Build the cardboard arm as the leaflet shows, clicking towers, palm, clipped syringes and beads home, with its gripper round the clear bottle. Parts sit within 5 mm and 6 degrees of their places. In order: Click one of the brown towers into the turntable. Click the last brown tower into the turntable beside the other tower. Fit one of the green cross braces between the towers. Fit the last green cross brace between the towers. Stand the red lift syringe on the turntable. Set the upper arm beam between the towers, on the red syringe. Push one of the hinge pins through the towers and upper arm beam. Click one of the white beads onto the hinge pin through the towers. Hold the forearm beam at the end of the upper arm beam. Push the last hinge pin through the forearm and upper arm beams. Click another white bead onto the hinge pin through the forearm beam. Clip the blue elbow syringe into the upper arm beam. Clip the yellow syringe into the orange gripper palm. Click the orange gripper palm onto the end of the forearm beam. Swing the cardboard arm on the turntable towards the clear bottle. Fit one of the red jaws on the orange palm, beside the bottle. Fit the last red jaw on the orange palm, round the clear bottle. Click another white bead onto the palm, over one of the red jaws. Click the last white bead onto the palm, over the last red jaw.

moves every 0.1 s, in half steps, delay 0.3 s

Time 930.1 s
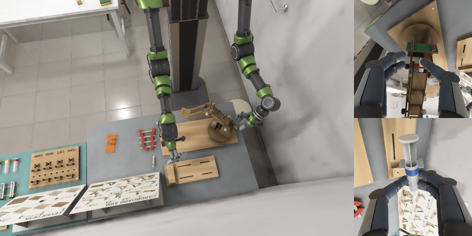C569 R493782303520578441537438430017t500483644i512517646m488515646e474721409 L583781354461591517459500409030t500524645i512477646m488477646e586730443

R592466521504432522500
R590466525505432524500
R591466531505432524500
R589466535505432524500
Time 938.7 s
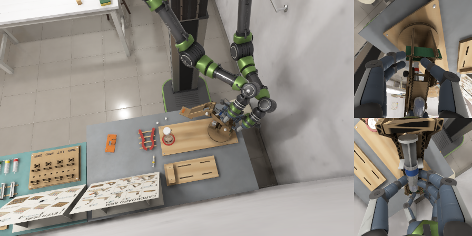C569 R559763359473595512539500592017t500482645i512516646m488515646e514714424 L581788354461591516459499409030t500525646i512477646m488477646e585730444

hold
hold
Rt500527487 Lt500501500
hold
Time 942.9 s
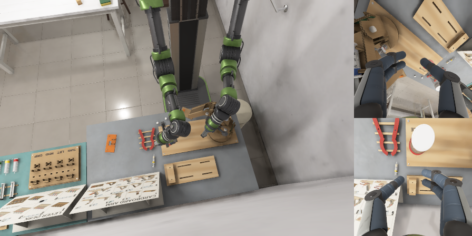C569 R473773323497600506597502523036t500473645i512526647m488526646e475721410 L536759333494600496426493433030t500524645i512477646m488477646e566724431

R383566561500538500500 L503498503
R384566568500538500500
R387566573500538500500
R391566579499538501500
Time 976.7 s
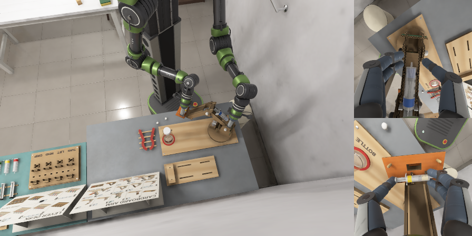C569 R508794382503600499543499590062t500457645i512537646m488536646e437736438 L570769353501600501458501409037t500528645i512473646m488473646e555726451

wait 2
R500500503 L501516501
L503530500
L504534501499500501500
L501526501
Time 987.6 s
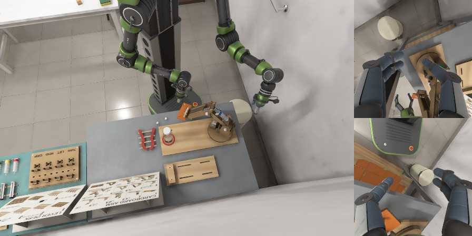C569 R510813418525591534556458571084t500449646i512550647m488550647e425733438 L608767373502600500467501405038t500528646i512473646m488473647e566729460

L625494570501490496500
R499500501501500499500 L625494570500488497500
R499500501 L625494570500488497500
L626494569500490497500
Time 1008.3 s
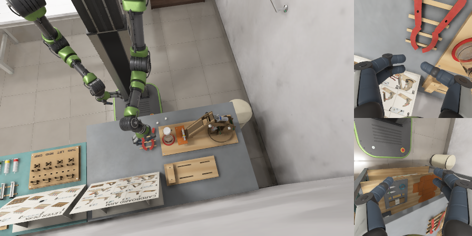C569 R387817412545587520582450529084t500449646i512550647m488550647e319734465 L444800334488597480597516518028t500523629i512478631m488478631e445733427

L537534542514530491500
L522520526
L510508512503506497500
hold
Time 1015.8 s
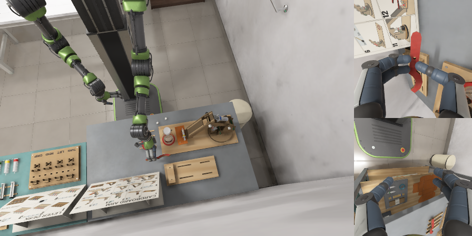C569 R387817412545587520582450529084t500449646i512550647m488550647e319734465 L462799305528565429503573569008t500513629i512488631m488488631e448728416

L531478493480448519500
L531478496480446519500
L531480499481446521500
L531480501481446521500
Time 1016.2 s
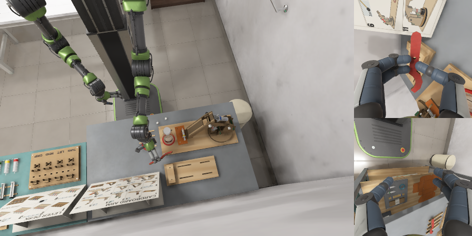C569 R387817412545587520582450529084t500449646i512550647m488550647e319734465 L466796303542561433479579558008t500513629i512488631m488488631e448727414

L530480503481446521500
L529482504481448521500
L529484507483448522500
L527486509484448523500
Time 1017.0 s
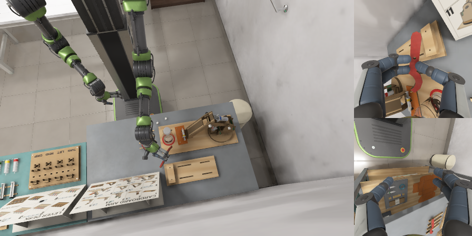C569 R387817412545587520582450529084t500449646i512550647m488550647e319734465 L478789304564562456434574509008t500513629i512488631m488488631e451725412

L523492516486448525500
L523494516487448526500
L522496517487448526500
L521496519487448526500
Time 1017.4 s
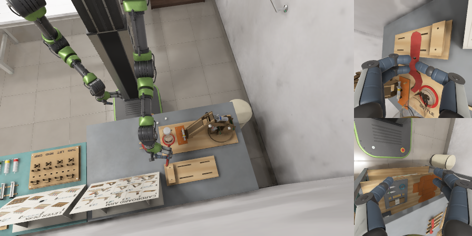C569 R387817412545587520582450529084t500449646i512550647m488550647e319734465 L482788306567569471426564480008t500513629i512488631m488488631e453725411

L519498520487448526500
L518500522486448528500
L520502523487448529500
L518504522489450527500
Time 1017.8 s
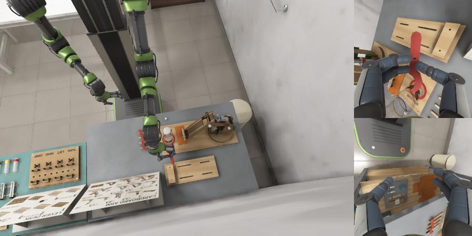C569 R387817412545587520582450529084t500449646i512550647m488550647e319734465 L486788309562577486428550452008t500513629i512488631m488488631e455725411

L512502516492466520500
L506500511496482510500
hold
hold
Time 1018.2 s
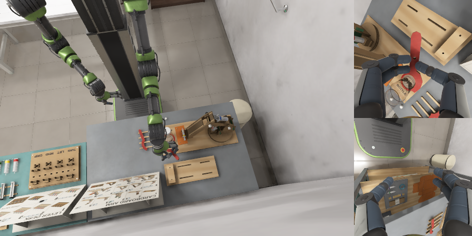C569 R387817412545587520582450529084t500449646i512550647m488550647e319734465 L489789313551586497439534429008t500513629i512488631m488488631e457725412

hold
L505502510496484510500
L509506519494466519500
L515510528490454526500
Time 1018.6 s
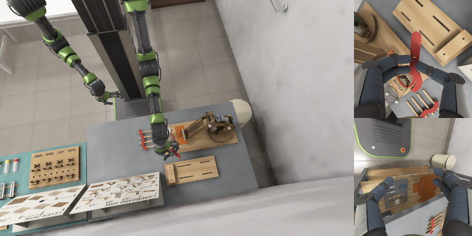C569 R387817412545587520582450529084t500449646i512550647m488550647e319734465 L489789313549587499441532425008t500513629i512488631m488488631e458725412

L517514532490450529500
L516516536490448529500
L516518539490448529500
L515522543492448530500
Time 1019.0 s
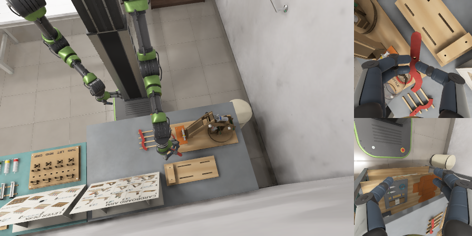C569 R387817412545587520582450529084t500449646i512550647m488550647e319734465 L491790316539592503454523414008t500513629i512488631m488488631e459726414

L514524547492448530500
L512528552493448529500
L510530555494452527500
L508522539497466519500
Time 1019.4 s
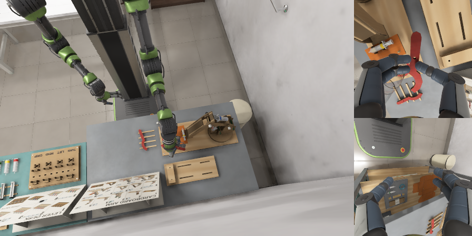C569 R387817412545587520582450529084t500449646i512550647m488550647e319734465 L493794323521598507479512403008t500513629i512488631m488488631e462729419

hold
L500502508
L499500504500498500500
hold
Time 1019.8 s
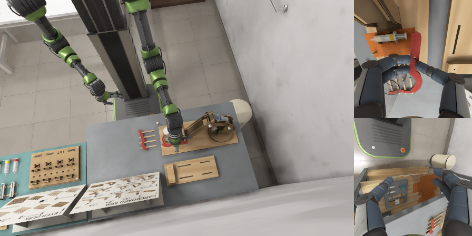C569 R387817412545587520582450529084t500449646i512550647m488550647e319734465 L494798330505600508501507400008t500513629i512488631m488488631e462731425

hold
hold
L503508508493508502500
L505518513487516502500
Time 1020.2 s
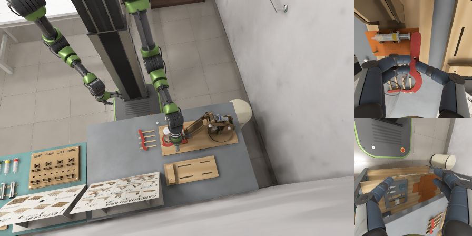C569 R387817412545587520582450529084t500449646i512550647m488550647e319734465 L494799331504600507504507400008t500513629i512488631m488488631e462731425

L505518513487516502500
hold
hold
hold
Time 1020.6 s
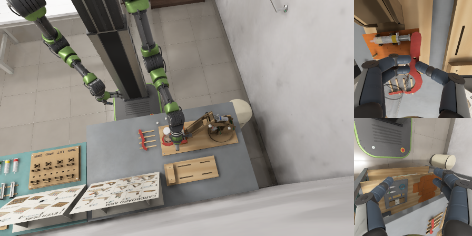C569 R387817412545587520582450529084t500449646i512550647m488550647e319734465 L495801332503600502498502400008t500513629i512488631m488488631e462732428

hold
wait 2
L500504503
L501508501
L501508501
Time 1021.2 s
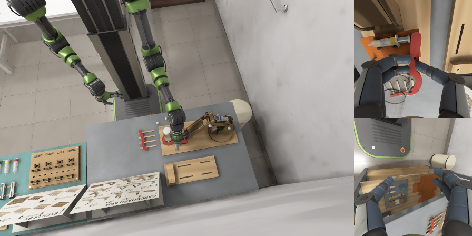C569 R387817412545587520582450529084t500449646i512550647m488550647e319734465 L495802332503600501496501400008t500513629i512488631m488488631e462733429

hold
L499500501
hold
hold
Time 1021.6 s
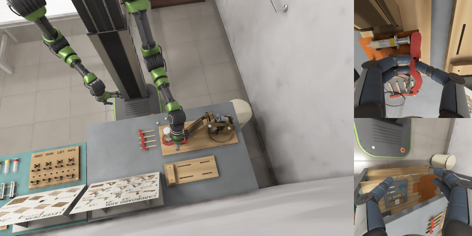C569 R387817412545587520582451529084t500449646i512550647m488550647e319734465 L495803332503600501496501400008t500513629i512488631m488488631e462733428

hold
hold
L499500501
L499502501
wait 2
Lt500495497m500503499
hold
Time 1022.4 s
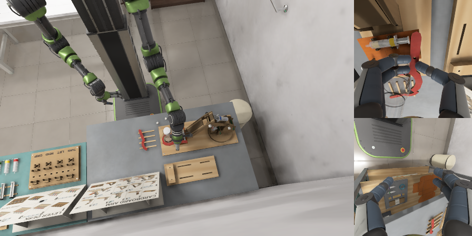C569 R387817412545587520582451529084t500449646i512550647m488550647e319734465 L495803332503600501496501400008t500513629i512488631m488488631e462733428

hold
hold
hold
L500504503500502500500
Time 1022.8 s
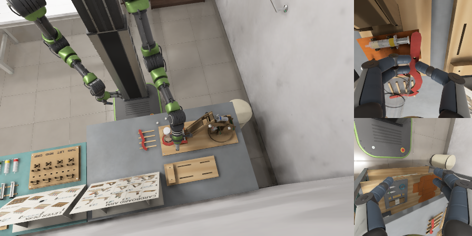C569 R387817412545587520582451529084t500449646i512550647m488550647e319734465 L495803332503600501496501400008t500513629i512488631m488488631e462733428

L500510503500504500500
L500514503500506500500
L500514503500506500500
L500508503500506500500
hold
L499500501
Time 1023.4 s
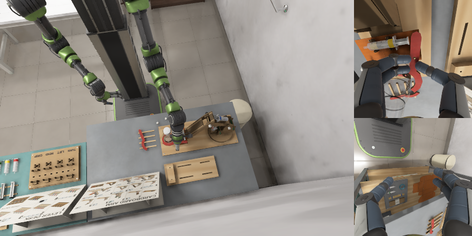C569 R387817412545587520582450529084t500449646i512550647m488550647e319734465 L495805332503600501495501400008t500513629i512488631m488488631e463732428

hold
hold
hold
hold
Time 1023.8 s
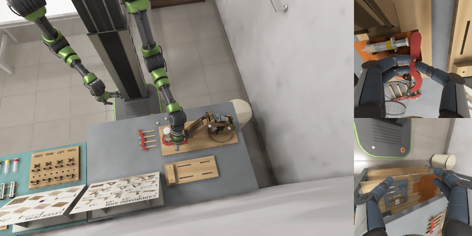C569 R387817412545587520582450529084t500449646i512550647m488550647e319734465 L495806332503600501492501400008t500513629i512488631m488488631e463732428

Lt500497499i500503499m500501500
Lt500500501i500501500m500501500
Lt500502500i500498500m500498500
Lt500503500i500497500m500497500
Lt500506500i500493500m500494500
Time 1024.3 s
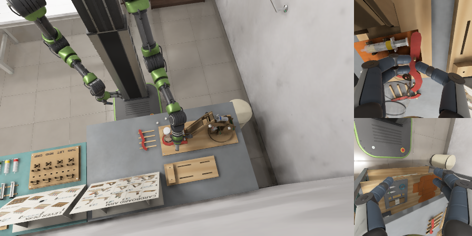C569 R387817412545587520582451529084t500449646i512550647m488550647e319734465 L495806332503600501492501400008t500513629i512488631m488488631e463732428

Lt500509500i500491500m500491500
hold
hold
Li500498499
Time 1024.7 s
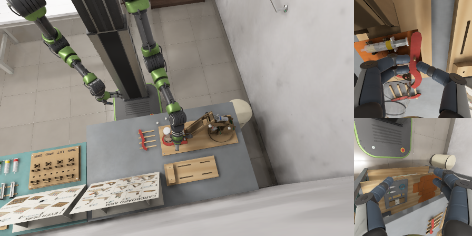C569 R387817412545587520582450529084t500449646i512550647m488550647e319734465 L495806332503600501492501400016t500517629i512484631m488484631e463732428

hold
hold
hold
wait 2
L499488501
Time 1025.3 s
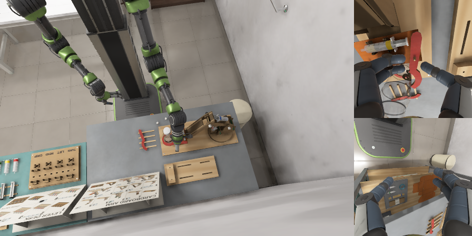C569 R387817412545587520582450529084t500449646i512550647m488550647e319734465 L495806332503600501492501400028t500523629i512478630m488478631e463732428

L499470501
L498454496501506496500
L496446486504520487500
L495448476505534477500
L491456468507546471500
L488466465508554467500
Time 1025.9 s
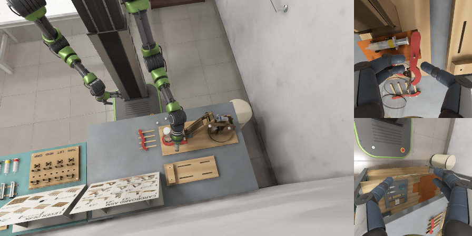C569 R387817412545587520582451529084t500449646i512550647m488550647e319734465 L495801332504600501490502401028t500523629i512478630m488478631e462732428

L483472465510560466500
L479480470511562464500
L473482473511562467500
L469488477511562467500
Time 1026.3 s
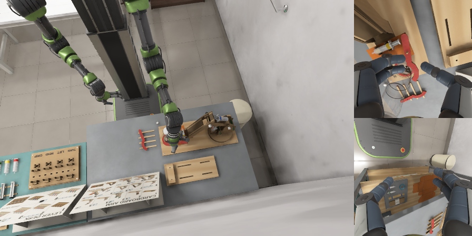C569 R387817412545587520582451529084t500449646i512550647m488550647e319734465 L494794327522598502465510407028t500523629i512478630m488478631e461731423

L466492480513562468500
L467496483514562470500
L464500483514562470500
L463504488514562472500
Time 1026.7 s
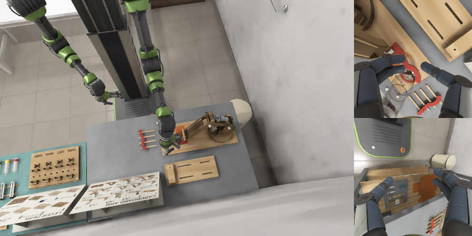C569 R387817412545587520582451529084t500449646i512550647m488550647e319734465 L490792322541591497437526427028t500523629i512478630m488478631e458729420

L460508491514562472500
L459510495516564474500
L457514499517564475500
L459516501519564476500
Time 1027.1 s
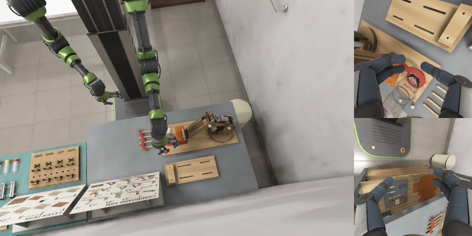C569 R387817412545587520582450529084t500449646i512550647m488550647e319734465 L485792319552584488423542452028t500523629i512478630m488478631e456729419

L458520502519564476500
L458522505517564478500
L457524509519564479500
L458524511520564481500
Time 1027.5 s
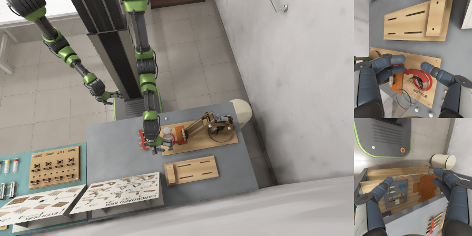C569 R387817412545587520582450529084t500449646i512550647m488550647e319734465 L478794317558577473419558493028t500523629i512478630m488478631e452729419

L457526515522566482500
L458526516522566482500
L458528519523566483500
L460526520523564483500
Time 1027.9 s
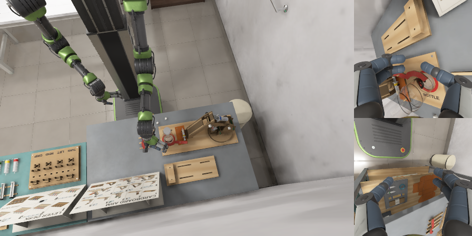C569 R387817412545587520582450529084t500449646i512550647m488550647e319734465 L470798318555574460431567529028t500523629i512478630m488478631e450730420

L460526523523564486500
L462526524525564487500
L462526527525564487500
L463524529526564489500
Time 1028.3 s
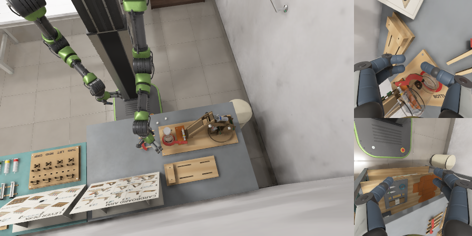C569 R387817412545587520582450529084t500449646i512550647m488550647e319734465 L463803321545575450456566561028t500523629i512478630m488478631e448731422

L465524530526566489500
L466520531528566490500
L468518533529564492500
L468514533529564492500
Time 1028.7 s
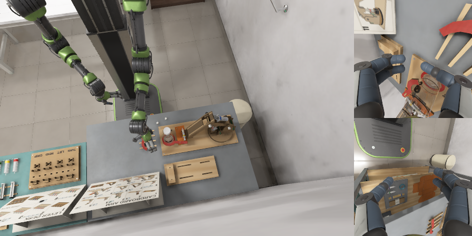C569 R387817412545587520582450529084t500449646i512550647m488550647e319734465 L456808325530580448488558581028t500523629i512478630m488478631e447731423

L468512533529564494500
L466510534529564494500
L468506536531562496500
L468502536531562496500
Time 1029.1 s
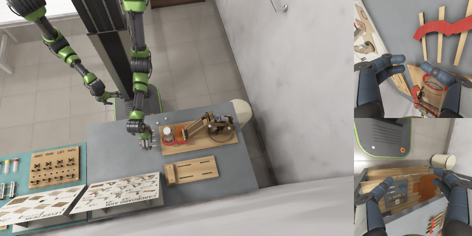C569 R387817412545587520582450529084t500449646i512550647m488550647e319734465 L450811330515587453524543587028t500523629i512478630m488478631e445731424

L468500536532564494500
L468498536532564494500
L468494538534562496500
L473494532527550497500
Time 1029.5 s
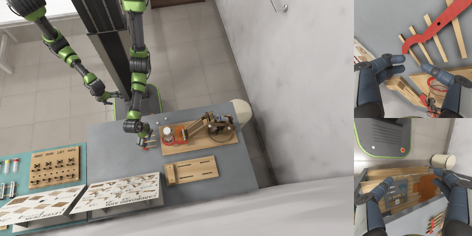C569 R387817412545587520582450529084t500449646i512550647m488550647e319734465 L445813335503593464552529580028t500523629i512478630m488478631e444731423

L484496521517532499500
hold
hold
hold
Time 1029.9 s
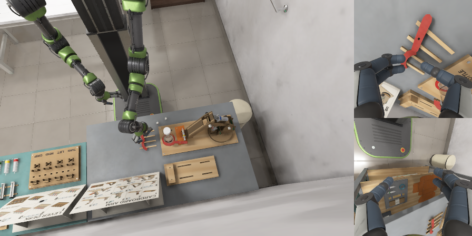C569 R387817412545587520582450529084t500449646i512550647m488550647e319734465 L439812342496599484580513558028t500523629i512478630m488478631e442731422

hold
L489496515511520499500
L479494527521536498500
L480494525520534499500
